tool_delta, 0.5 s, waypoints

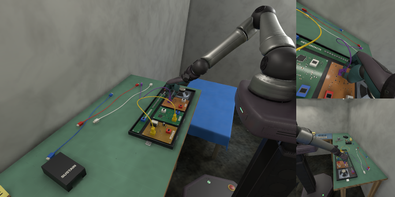R 145 506 833, -10 99 -7, -84 -5 54, 2, tips 12 35 124, 16 58 126, 7 45 63, -10 43 56, -21 42 51. Base. Camera 557, 2 53 85, 100 -4 0

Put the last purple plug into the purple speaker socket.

R500500500500500500514t502489499i499511499m500497508r500497506l500497504 B500500500
